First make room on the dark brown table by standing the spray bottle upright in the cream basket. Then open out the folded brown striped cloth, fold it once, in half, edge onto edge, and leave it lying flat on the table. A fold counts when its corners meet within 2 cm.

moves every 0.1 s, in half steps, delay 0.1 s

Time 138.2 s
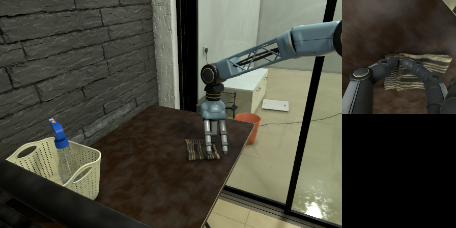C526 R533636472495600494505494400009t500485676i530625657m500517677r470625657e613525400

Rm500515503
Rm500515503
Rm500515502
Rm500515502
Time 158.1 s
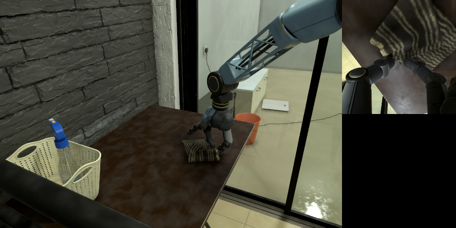C526 R537636458496600508437491577018t500479676i530625656m500520678r470625657e593501374

hold
hold
Rm500509500
Rm500514503
Rm500515503
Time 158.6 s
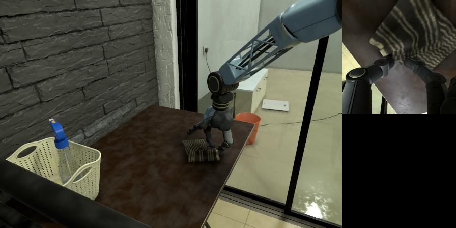C526 R537636458496600508437491577020t500478676i530625656m500522678r470625657e593501374

Rm500515502
Rm500512501
Rm500511500
Rm500511499
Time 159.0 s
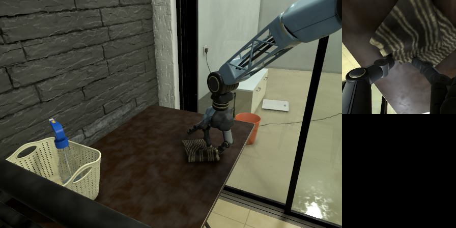C526 R537636458496600508437491577038t500478676i530625656m500540681r470625657e593501374

Rm500510499
Rm500510499
Rm500511498
Rm500510498
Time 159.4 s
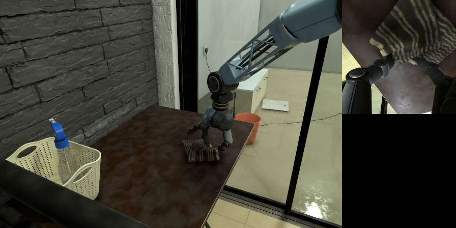C526 R537636458496600508437491577051t500478676i530625656m500552680r470625657e593501374

hold
Rm500488500
hold
Rm500488501
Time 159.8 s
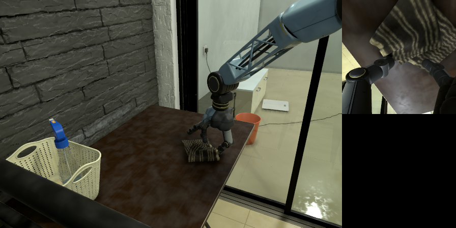C526 R537636458496600508437491577057t500478676i530625656m500559678r470625657e593501374

Rm500489501
Rm500490501
Rm500489500
Rm500489500
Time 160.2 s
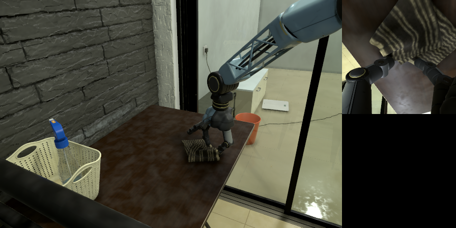C526 R537636458496600508437491577041t500478676i530625656m500542680r470625657e593501374

Rm500489500
Rm500490500
Rm500489499
Rm500489499
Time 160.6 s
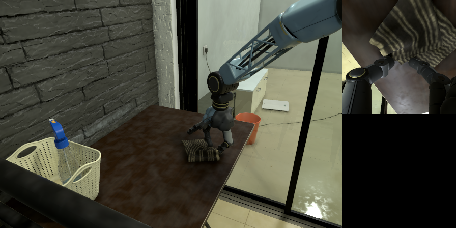C526 R537636458496600508437491577028t500478676i530625656m500530680r470625657e593501374

hold
hold
hold
hold
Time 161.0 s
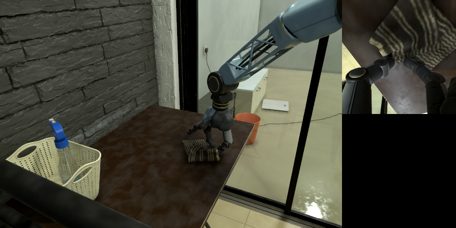C526 R537636458496600508437491577017t500478676i530625656m500519679r470625657e593501374

R500506500500496502500
R498506500500492502500
hold
R500506500500496500500
R500506500497498495500
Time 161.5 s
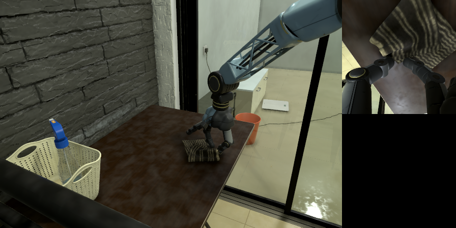C526 R537636458495600508435491575018t500478676i530625656m500519679r470625657e594500375

R500508500495500493500
R500506500495502495500
hold
R502506500
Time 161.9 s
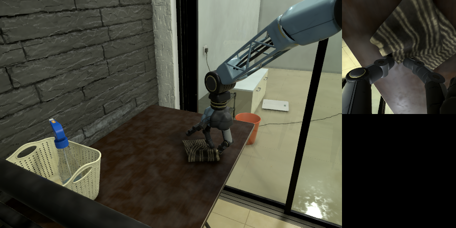C526 R536636458499600505434495575017t500478676i530625656m500519679r470625657e593503376

hold
R502506500502500502500
R502504498509500508500
R503502496516500513500
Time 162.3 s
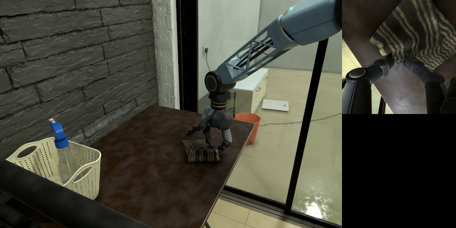C526 R536636458497600505434494575017t500478676i530625656m500519679r470625657e594503376

R503500492520504516500
R506500491518508515500
R504502487514514511500
R503502482507520505500
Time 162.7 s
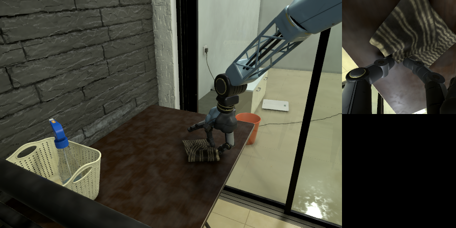C526 R537635457488598517438479576017t500479676i530625656m500519679r470625657e594493372

R503504482500522500500e480502466
R502506486494522497500
R501506494487514492500
R498508500480506488500
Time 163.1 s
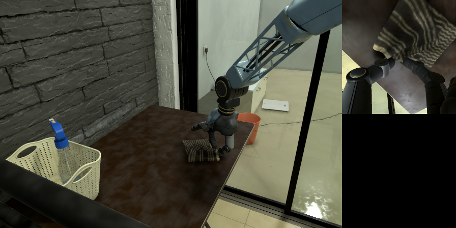C526 R538635454491598518450480584016t500479676i530625656m500519679r470625657e590493366

R499508504478502488500
R500508502482500489500
hold
hold
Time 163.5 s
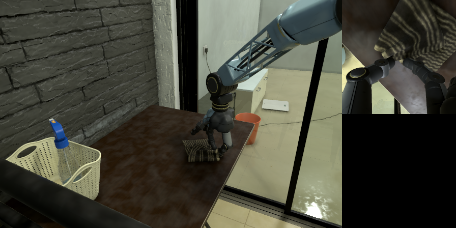C526 R537636454499600505450495586016t500479676i530625656m500519678r470625657e591501371

hold
Rm500508500
Rm500514503
Rm500514503
Rm500515503
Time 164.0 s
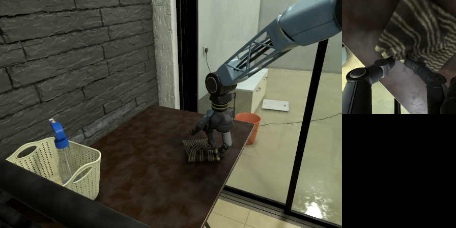C526 R537636454499600505450495586021t500479676i530625656m500524679r470625657e591502371

Rm500514502
Rm500513502
Rm500513501
Rm500513501
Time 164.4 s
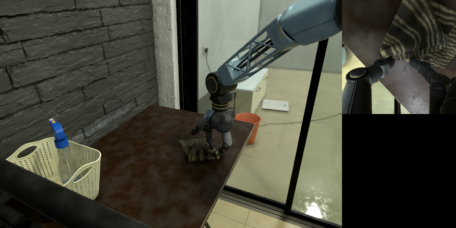C526 R537636454499600505450495586033t500478676i530625656m500535680r470625657e591502371

Rm500512500
R502506500m500512500
Rm500512499
Rm500512499
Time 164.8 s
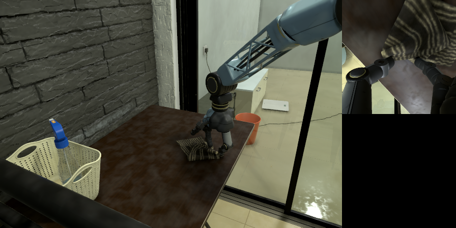C526 R537636454499600505450495586045t500478676i530625656m500547681r470625657e591502371

Rm500511499
Rm500511498
hold
hold
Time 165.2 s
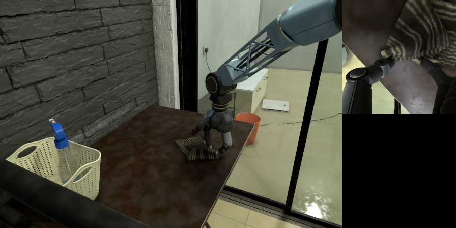C526 R537636454499600505450496586058t500478676i530625656m500560679r470625657e591502371

hold
hold
Rm500508500
hold
Rm500507500
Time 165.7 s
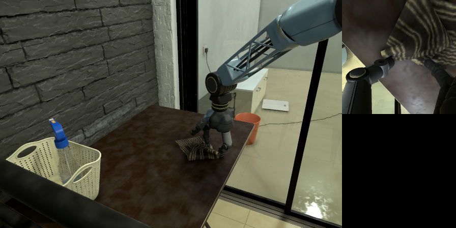C526 R537636454499600505450496586067t500478676i530625656m500569678r470625657e591502371

Rm500504500
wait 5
R502492500t500492500m500497500
R502478500m500494500
R500460500500498500500t500494500m500491500
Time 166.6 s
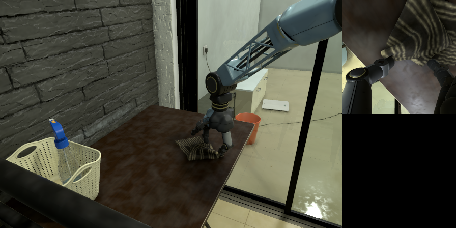C526 R538636454500600505450496586073t500477676i530625656m500573678r470625657e591502371

R498452500500494500500m500490500
R496462501498484500500m500489500
R493478503498476498500m500489500
R493490505498474498500m500489500
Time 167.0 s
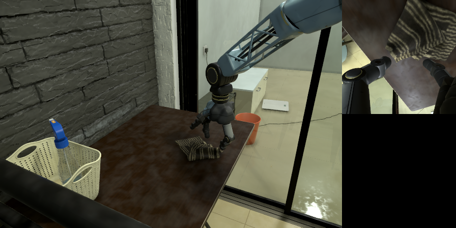C526 R537627454499600504445496584067t500471676i530625656m500562678r470625657e592496371

R491492503498474498500m500489500
R493492503498478498500m500488500
R495494503498482500500m500488500
R498496502498486500500m500488500
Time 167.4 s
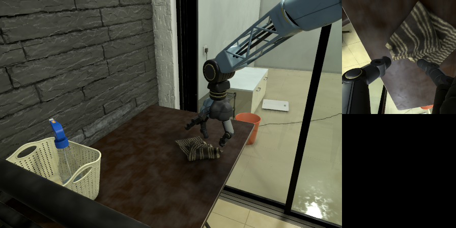C526 R536625455500600503431498572054t500471676i530625656m500548678r470625657e593496372

R500498502498492500500m500489500
R498500500500496500500m500489500
Rt500501500i500499501m500499500
Rt500507498i500497503m500491498r500497503
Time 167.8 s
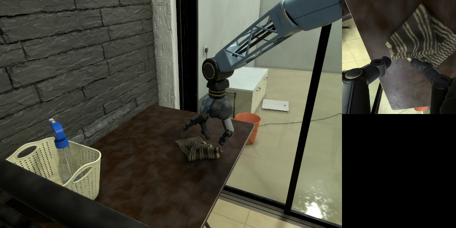C526 R535625455500600502426498567040t500471676i530625656m500534678r470625657e594496374

Rt500499500i500499500m500498500r500499500
Rt500498500m500495500
R500504502500496500500t500501499i500500499m500495499
R499510506502490502500t500498500i500502499m500498500r500503497
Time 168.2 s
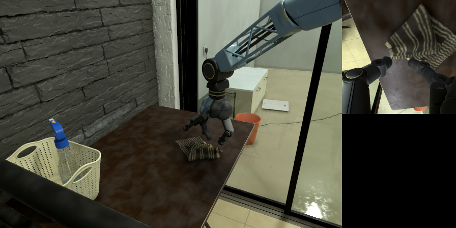C526 R535625455500600503426498567034t500472676i530623658m500529678r470621660e594496374

R498520510502486502500i500501500r500503497
R500524512503482505500t500498501r500503497
R499524514503480505500
R500522512503482505500r500506494
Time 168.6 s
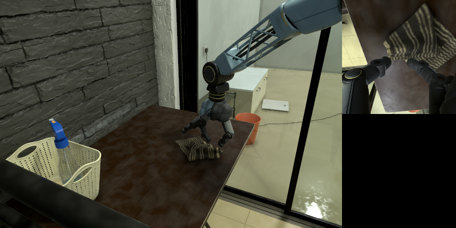C526 R535629457498600504420496560033t500471676i530625657m500527678r470618663e595498376

R501524508503486505500
R499526506502490502500
R499522504e496520501
R500520502
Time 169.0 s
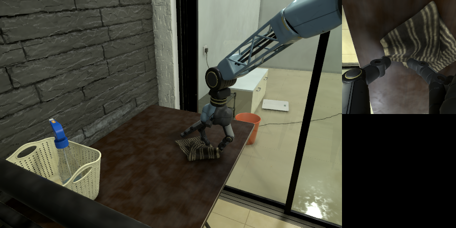C526 R535634459495600505414493550033t500471676i530625657m500527678r470619662e596501378

R500512500
hold
hold
hold
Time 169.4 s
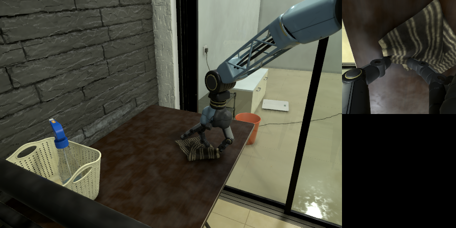C526 R535636459495600505414493550033t500471676i530625657m500527678r470619662e595503378

Rt500501500
Rt500504500m500496500
Rt500505500
Rt500505500m500495500
Rt500505500m500495500
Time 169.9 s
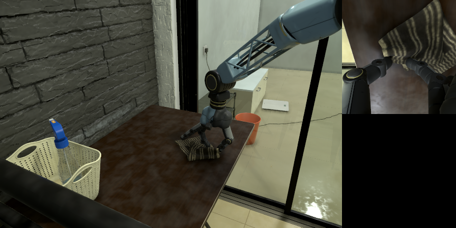C526 R535636459495600505414493550027t500474676i530625657m500524678r470619662e595503378

Rt500504500
Rt500504500m500495500
Rt500504500m500495500
Rt500504500m500495500
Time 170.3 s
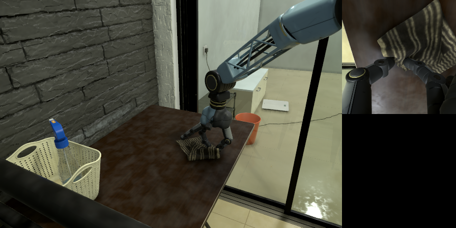C526 R535636459495600505414493550017t500479675i530625657m500519678r470619662e595503378

Rt500504500m500495500
Rt500504500m500495500
Rt500504501m500495500
Rt500504501m500495500
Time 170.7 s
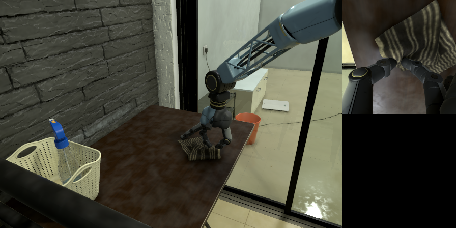C526 R534636459495600505414493550007t500484675i530625657m500514678r470619662e595503378

Rt500504500m500495500
Rt500506500m500494500
Rt500506500m500494500
Rm500498499
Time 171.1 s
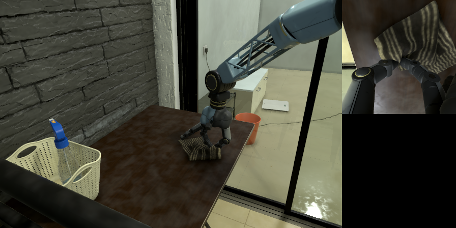C526 R534636459495600505414493550001t500487677i530625657m500511679r470619662e595503378

Rt500505498m500493497
R500504498500500500500t500509496i500496504m500485494r500503497
Rt500513494i500493506m500478491r500499501
Rt500514494i500493506m500477490r500495504
Ri500492506r500494504
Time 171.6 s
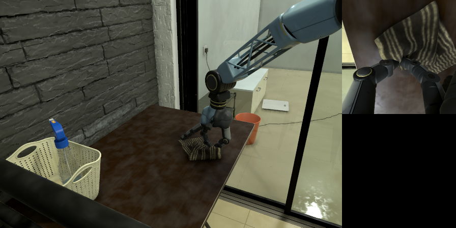C526 R534636459495600506414493550000t500488677i530621660m500511679r470617664e595503378

R502504498i500492506r500494504
Ri500492506r500494504
Ri500492505r500492505
Ri500493505
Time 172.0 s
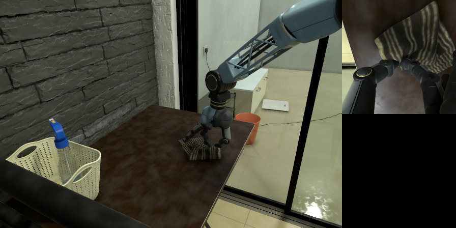C526 R535636459494600506414492550000t500488677i530612667m500511679r470610669e595502378

R500492498i500495503r500495503
R501476496i500496502r500496502
R501458494i500499500
R499448492i500498501r500497501
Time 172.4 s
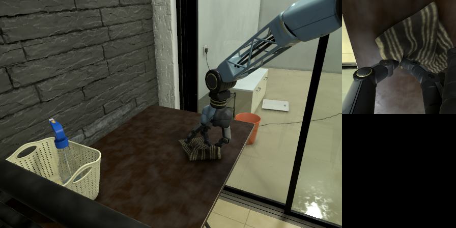C526 R535634459495600505414493550000t500488677i530604673m500511679r470603673e596501378

R498444489i500496502r500497501
R495440485498500498500r500497501
R491432480r500496502
R488426474497500495500i500497501r500496501
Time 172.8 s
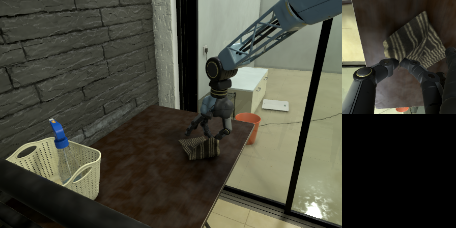C526 R534623457495600505414493550000t500488677i530600674m500511679r470598675e596492375

R485422473497500495500r500497501
R485422471497500495500i500497501
R487422471497500495500i500497501
R487420473497500495500e497464469
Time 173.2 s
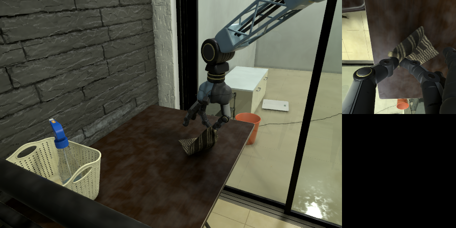C526 R531607451497600504413496550000t500488677i530597675m500511679r470594676e596482369

R488422477
R487420479499500496500
R490418486
R490418488498500498500
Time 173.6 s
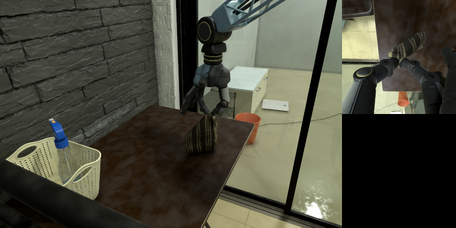C526 R529590446500600502413498550000t500488677i530595676m500511679r470594676e597474363

R491418492
R495416495
R494416497
R494416499
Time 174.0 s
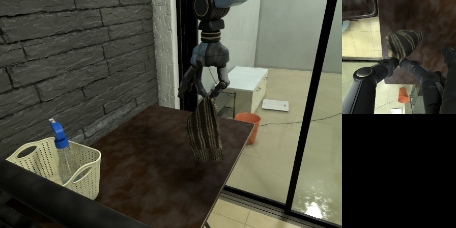C526 R527573444500600502413499550000t500488677i530595676m500511679r470594676e599467360

R494416499
R496418499
R494422499
R494428499
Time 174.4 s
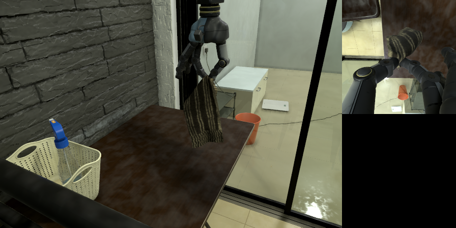C526 R526555444500600502413499550000t500488677i530595676m500511679r470594676e602461359

R496444499
R498462500
R498480500
hold
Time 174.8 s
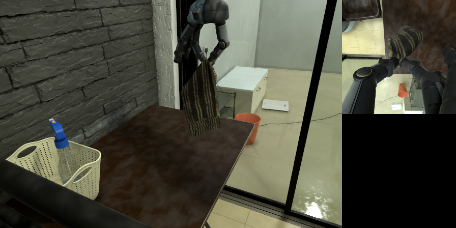C526 R525543444501600502413500550000t500488677i530595676m500511679r470594676e604459359

R500498498
hold
hold
hold
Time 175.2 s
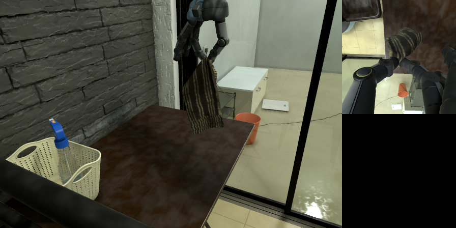C526 R525542444501600502413500550000t500488677i530595676m500511679r470594676e604459359

hold
hold
hold
hold
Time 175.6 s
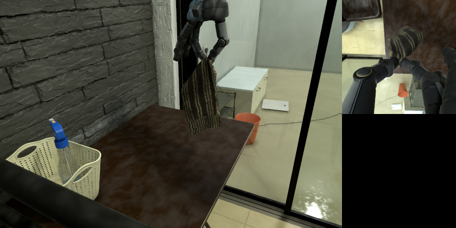C526 R525542444501600502413500550000t500488677i530595676m500511679r470594676e604459359

hold
hold
hold
hold
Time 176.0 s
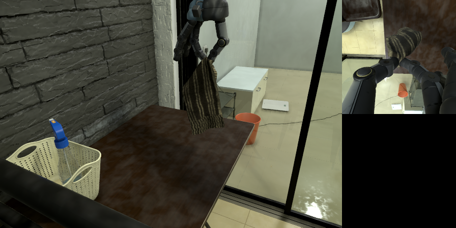C526 R525542444501600502413500550000t500488677i530595676m500511679r470594676e604459359

hold
hold
hold
hold
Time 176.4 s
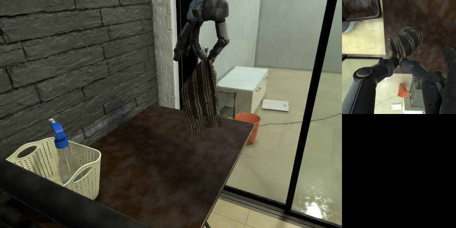C526 R525542444501600502413500550000t500488677i530595676m500511679r470594676e604459359

hold
hold
R490506488e490508490
R478510474e485508483
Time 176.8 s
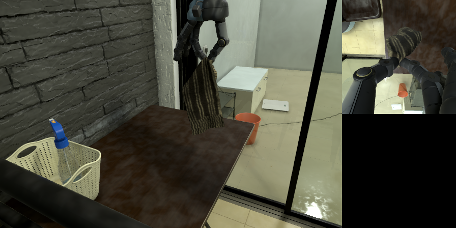C526 R525542444501600502413500550000t500488677i530595676m500511679r470594676e604459359

R463516457
R458518450
R455524445
R451524443
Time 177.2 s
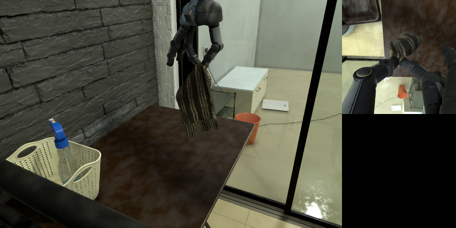C526 R519545436501600502413500550000t500488677i530595676m500511679r470594676e600460355

R451522443
R453520445
R458526450
R463534457
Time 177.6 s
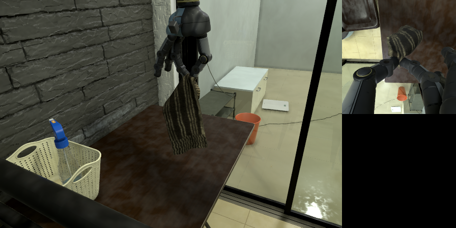C526 R509550424501600502413500550000t500488677i530595676m500511679r470594676e596463350

R470540464
R475542469
R482546476
R487550483
